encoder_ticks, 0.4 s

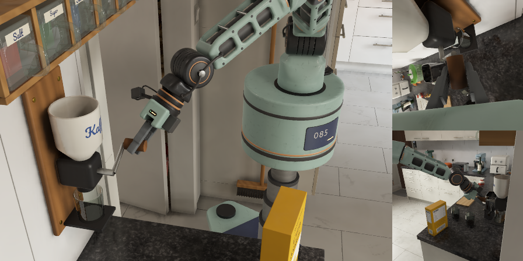R joints 40 47 -44 86 -139 -18 -133, 270 -726 1223, 1 -69 -72, -58 58 -57, 26. Torso joints 315. Camera 1055 -1034 1786, -73 44 -52, 52 85 -1
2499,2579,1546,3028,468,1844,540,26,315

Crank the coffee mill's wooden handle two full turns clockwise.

2547,2664,1621,2999,506,1911,524,16,315
